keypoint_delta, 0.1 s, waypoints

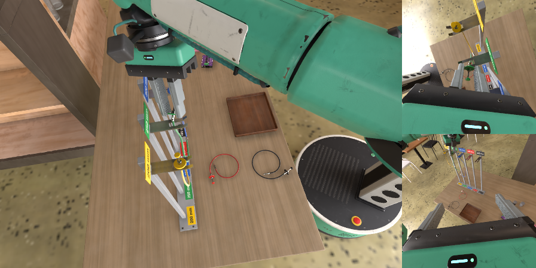R 260 161 778, -59 52 -62, -72 1 69, 110. L -81 352 255, 8 92 -39, -91 22 34, 21. Camera 829, -7 87 49, 100 8 0

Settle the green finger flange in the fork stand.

R500501500500499499500499499 L501497493506504515493506509
